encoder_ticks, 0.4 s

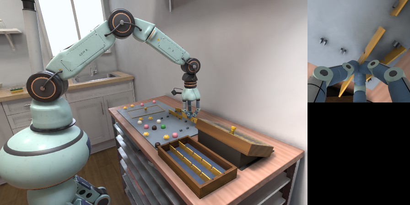R joints 16 44 78 3 51 -17, 557 -169 70, 0 0 -100, 100 -1 0, 0, tips 0 -8 147, 6 5 146, -5 5 146. Torso joints 279. Base. Camera 28 -789 425, 44 84 -32, 87 -48 -8
2234,2545,2939,2078,2626,1851,0,0,-8,147,6,5,146,-5,5,146,279,0,0,2048

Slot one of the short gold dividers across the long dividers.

2268,2437,3091,2085,2586,1663,26,0,16,131,-20,-12,123,20,-13,124,279,0,0,2048
